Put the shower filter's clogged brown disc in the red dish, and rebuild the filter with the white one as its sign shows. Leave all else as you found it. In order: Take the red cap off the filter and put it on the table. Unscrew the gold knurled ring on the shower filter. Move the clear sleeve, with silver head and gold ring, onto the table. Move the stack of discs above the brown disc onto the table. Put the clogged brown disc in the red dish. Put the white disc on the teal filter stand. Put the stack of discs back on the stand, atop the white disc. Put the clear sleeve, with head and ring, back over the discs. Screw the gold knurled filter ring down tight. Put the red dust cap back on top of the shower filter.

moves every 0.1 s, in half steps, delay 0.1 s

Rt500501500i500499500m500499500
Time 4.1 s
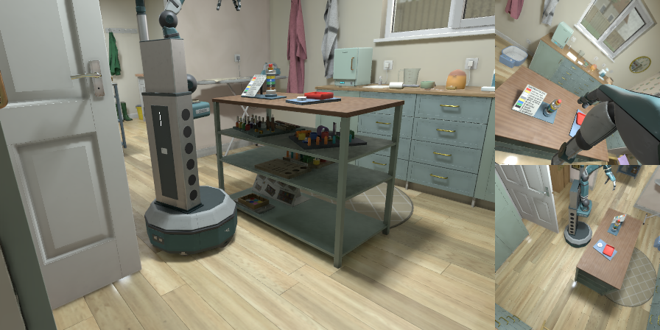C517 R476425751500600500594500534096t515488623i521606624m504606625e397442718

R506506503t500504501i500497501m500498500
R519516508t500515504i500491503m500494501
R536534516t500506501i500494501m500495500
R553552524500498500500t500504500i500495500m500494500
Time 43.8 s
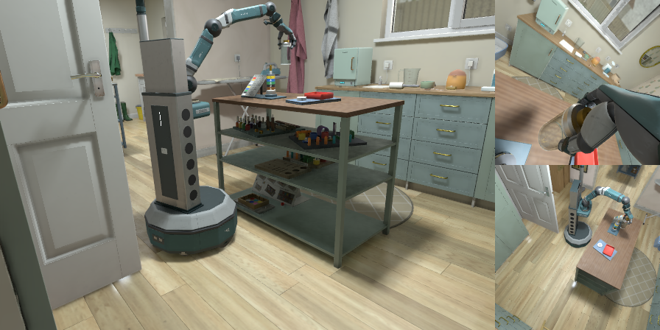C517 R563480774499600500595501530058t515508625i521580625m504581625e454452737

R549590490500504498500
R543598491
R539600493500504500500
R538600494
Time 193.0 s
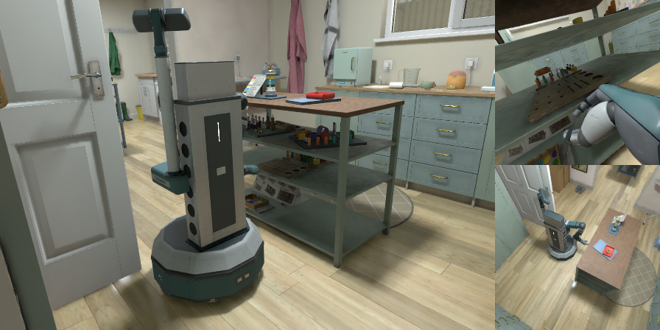C517 R502660708507550586600500492018t515524625i516570626m506544574e486552680

R500542500e500542500
R500540500e500540500
R500538500e500538498
R500542500e500542500
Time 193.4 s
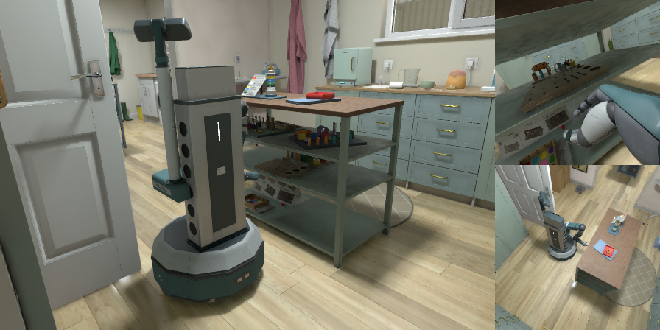C517 R502668708507550586600500492018t515524625i516570626m506544574e486560680

R500544500e500544500
R500544500e500544500
R500542500e500542500
R500542500e500542500
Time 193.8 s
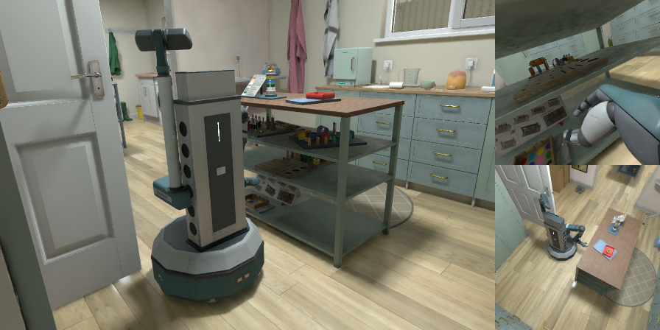C517 R502677708507550586600500492018t515524625i516570626m506544574e486570680

R500540500e500540500
R500540500e500540500
R500540500e500540500
R500540500e500540500
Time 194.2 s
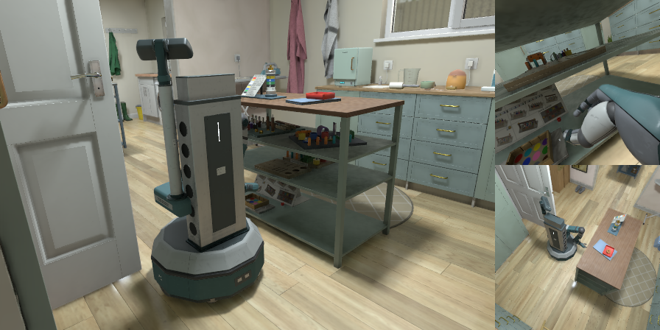C517 R502686708507550586600500492018t515524625i516570626m506544574e486578680

R500538500e500536498
R500532500e495530495
R500522500e495522495
R500516500e498514496
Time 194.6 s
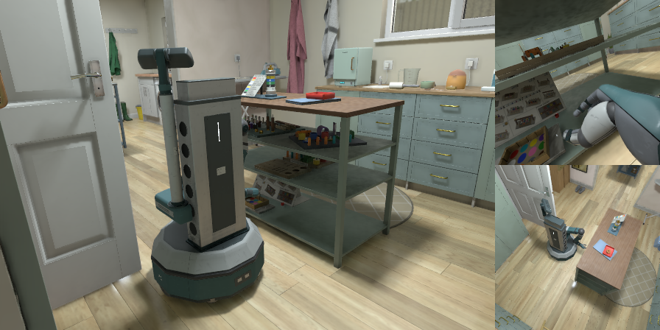C517 R502693708507550586600500492018t515524625i516570626m506544574e485584679

R500510500
hold
hold
hold
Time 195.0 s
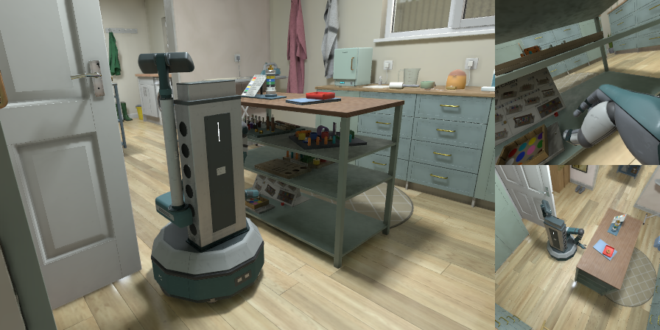C517 R502694708507550586600500492018t515524625i516570626m506544574e485585679

R510504513
R524506529500498500500
R540510552
R554516566500498500500
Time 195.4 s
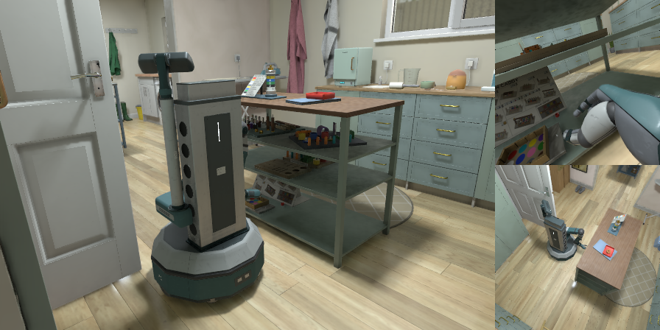C517 R506696714506550586600500493018t515524625i516570626m506544574e485585680

R561528575500498500500
R563542575
R559558570498498500500
R556570562
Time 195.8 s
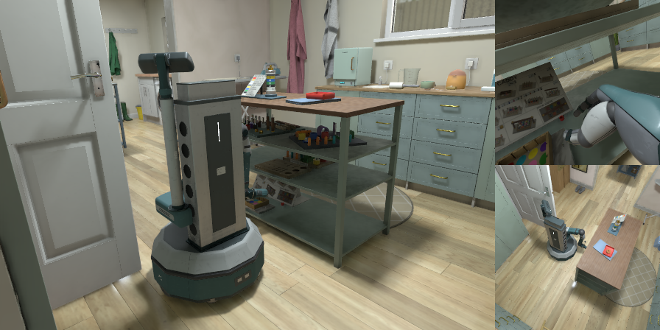C517 R517702728505550587600500494018t515524625i516570626m506544574e485589682

R553578556
R550576552500500500500
R551570554
R551558554
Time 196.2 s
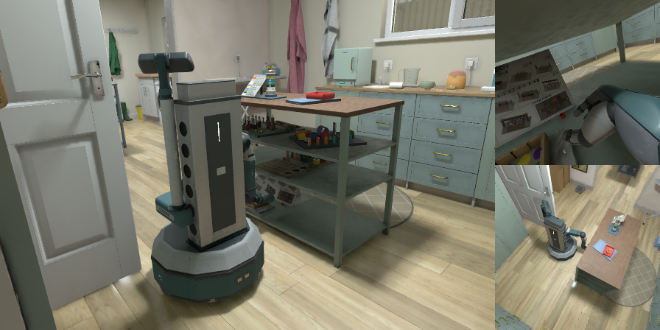C517 R528717741504550587600500495018t515524625i516570626m506544574e488605686

R551548554500500500500
R551538554
R551530554
R551524554
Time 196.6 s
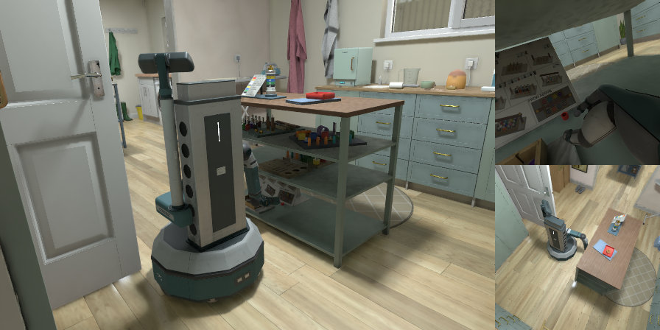C517 R538727753503550587600500496018t515524625i516570626m506544574e489618688

R550522552498500500500
R548522551
R541518541
R532514530
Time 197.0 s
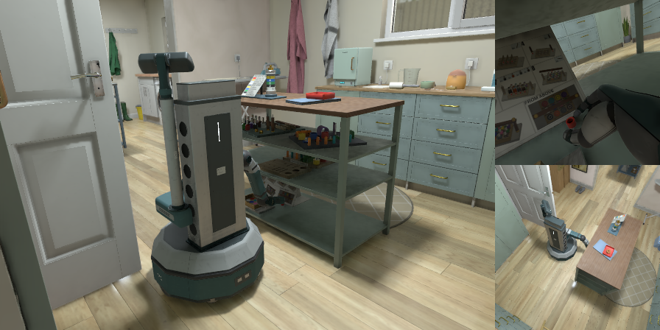C517 R548732765503550586600500497018t515524625i516570626m506544574e488631688

R518508516
hold
R502500498
hold
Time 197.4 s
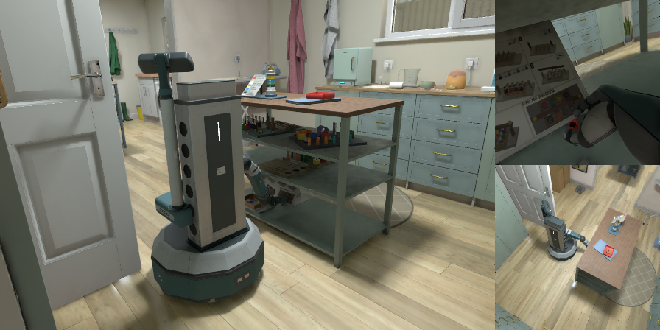C517 R550732767503550586600500496018t515524625i516570626m506544574e488634687

hold
R500500500
R505504507
R516512518
R519520524
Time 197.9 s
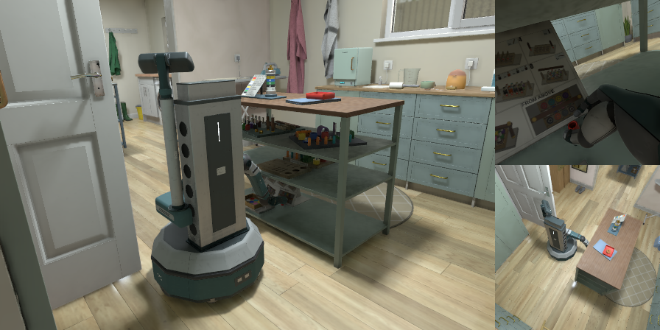C517 R551733768503550586600500496018t515524625i516570626m506544574e488637687

R516526516500500500500
R509526509
R504524502
R500518500
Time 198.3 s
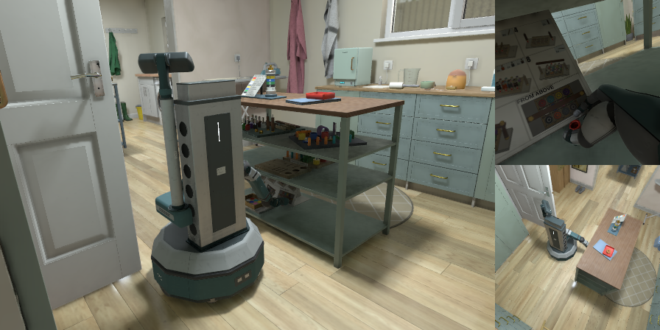C517 R554737772503550586600500497018t515524625i516570626m506544574e487644686

hold
hold
hold
hold
R502500498
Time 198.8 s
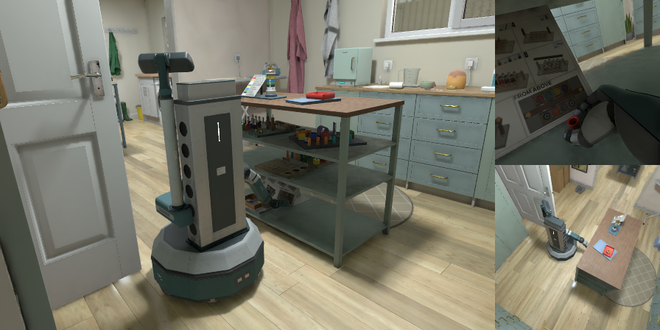C517 R554740772503550586600500497018t515524625i516570626m506544574e486647685

R504502496t500506500i500493500
hold
Rt500506500i500493500
Rt500505500i500493500
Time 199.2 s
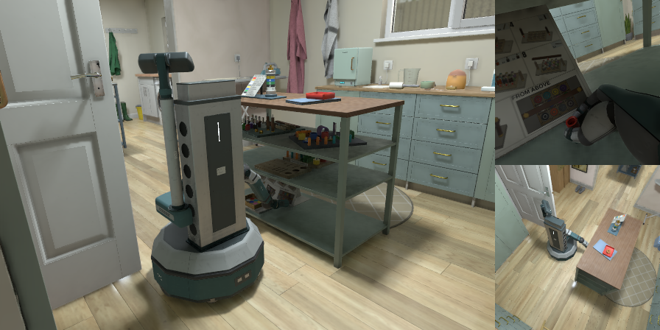C517 R554740771503550586600500496011t515528625i516565626m506544574e486648685

Rt500502499i500496499
Rt500506498i501492497m500500499
Rt500508497i501491496m500500497
R500494500i501492498
